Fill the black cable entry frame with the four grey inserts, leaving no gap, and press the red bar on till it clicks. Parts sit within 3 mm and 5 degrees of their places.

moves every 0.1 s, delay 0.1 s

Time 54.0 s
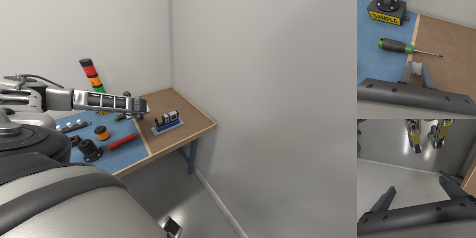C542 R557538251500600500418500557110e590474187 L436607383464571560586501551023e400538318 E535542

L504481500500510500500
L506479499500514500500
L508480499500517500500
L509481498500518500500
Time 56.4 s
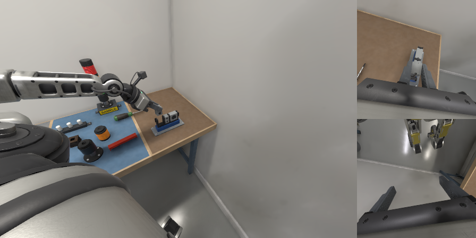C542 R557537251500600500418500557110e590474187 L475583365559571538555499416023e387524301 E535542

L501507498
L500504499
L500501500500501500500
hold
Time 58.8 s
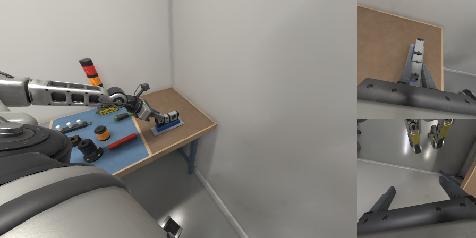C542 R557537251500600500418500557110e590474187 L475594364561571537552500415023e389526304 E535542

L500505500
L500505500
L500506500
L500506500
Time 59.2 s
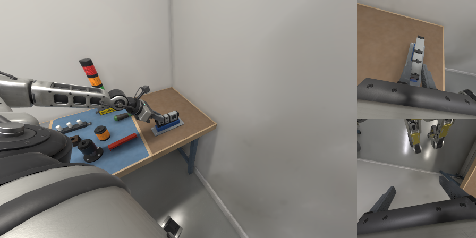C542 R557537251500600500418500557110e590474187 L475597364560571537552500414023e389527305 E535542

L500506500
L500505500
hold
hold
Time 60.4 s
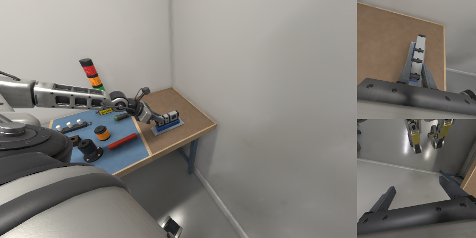C542 R557537251500600500418500557110e590474187 L475598365560571537552500415040e390527306 E535542

hold
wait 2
L500497500
L499492500
L496485498500500501500
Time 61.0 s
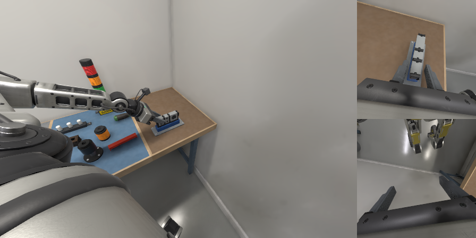C542 R557537251500600500418500557110e590474187 L475598364560571537552500415042e390527306 E535542

L489479493499499501500
L479477487499498501505
L468482481499498502500
L461488477498498503506
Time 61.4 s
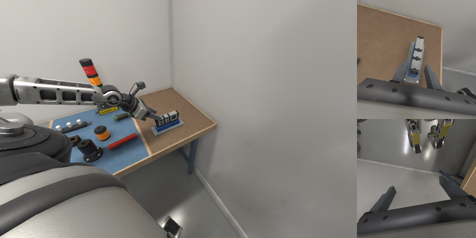C542 R557537251500600500418500557110e590474187 L470590361559572537553500415046e386522299 E535542

L457494475498498503500
L456498474498498503500e490489452
L456502474498498502500
L456506474498498502500
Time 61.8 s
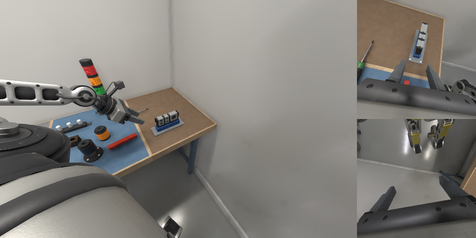C542 R557537251500600500418500557110e590474187 L452587351554575538556501417052e382513280 E535542

L456510474498498503500
L457513475497498503500
L461517477497498503500
L468518481498499503500
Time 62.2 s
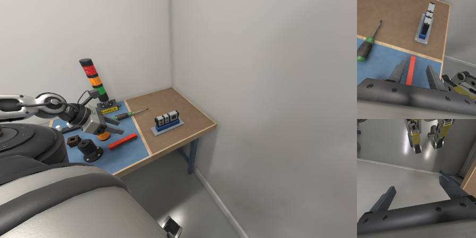C542 R557537251500600500418500557110e590474187 L433591339551578537559500419052e380514260 E535542

L478515487499499502500
L487510493
L494505497
L498502499499500501500e500502500
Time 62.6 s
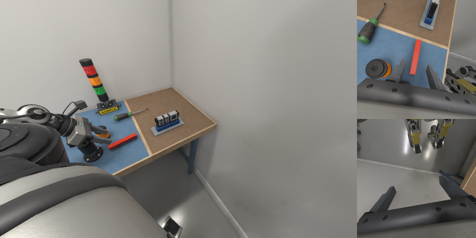C542 R557537251500600500418500557110e590474187 L423597333548580536561500420052e381516253 E535542

L500500500
hold
hold
L504502503500500500491
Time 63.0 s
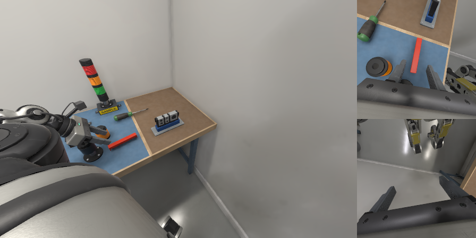C542 R557537251500600500418500557110e590474187 L422597333547580536561500420052e381517252 E535542

L509505507501500500484
L514509512
L518511515500499500500
L517514514
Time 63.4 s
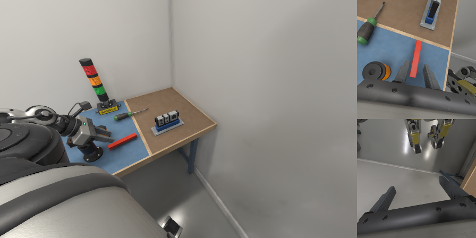C542 R557537251500600500418500557110e590474187 L426599336547580536560500420036e380517258 E535542

L514516511
L509518507501500500500
L505518504
L502513502
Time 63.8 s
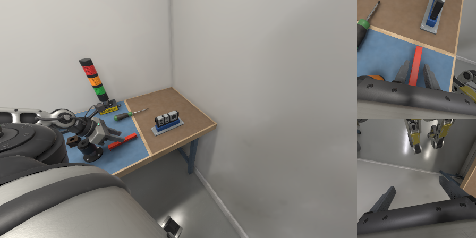C542 R557537251500600500418500557110e590474187 L432606340547580537561500421036e380517270 E535542

L501509501
hold
hold
hold
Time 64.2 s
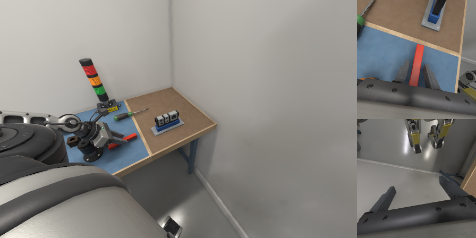C542 R557537251500600500418500557110e590474187 L433610341547580537561501421036e380519274 E535542

L500500500500500500474
hold
hold
hold
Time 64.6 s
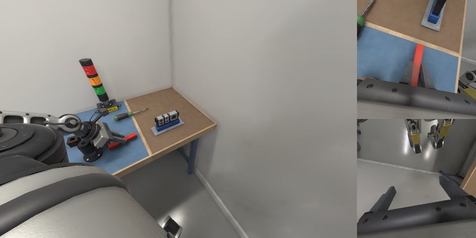C542 R557537251500600500418500557110e590474187 L433610341547580537561501421019e380519274 E535542

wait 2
L500495501
L502488501
L507478503
L512469506500501500500e501490494
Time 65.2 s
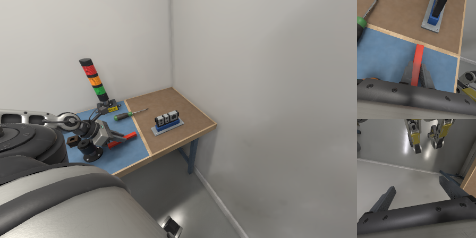C542 R557537251500600500418500557110e590474187 L433608341547580537561501421019e380517273 E535542

L519464511500502500500e502490500
L527462515500503499500
L535467518500503499500
L538473521500502500500
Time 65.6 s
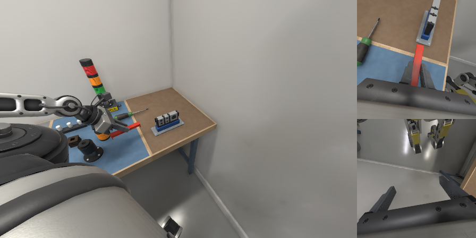C542 R557537251500600500418500557110e590474188 L441593346548580536559500419019e381513274 E535542

L542480523500502500500
L544485525500502500500
L545490525500502499500e510524543
L545494525501502499500
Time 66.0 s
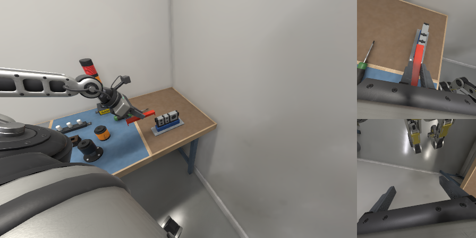C542 R557537251500600500418500557110e590474187 L459584356549580534556500417019e384514289 E535542

L543500525501502500500
L540506523500502500500
L531510518500502500500
L521511512
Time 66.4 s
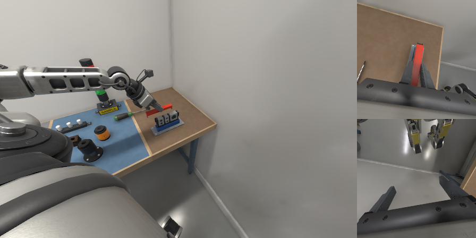C542 R557537251500600500418500557110e590474187 L478584366551580532553500415019e391527308 E535542

L510509505
L503506501
L500503500
hold
